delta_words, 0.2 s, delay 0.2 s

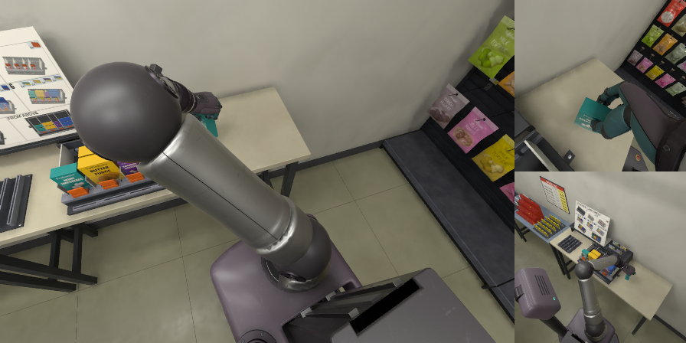R -171 583 565, -15 97 20, 80 0 60, 28, tips 15 26 124, 23 69 125, 6 69 125, -10 40 59, -21 40 54. Base. Camera 694, 0 86 51, 100 0 0

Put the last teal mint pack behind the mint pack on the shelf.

R left 19 up 106 near 7 tipnear 1 ccw 3 close 15t502527491i498485496m500487495r500501498l500500498 B500500500
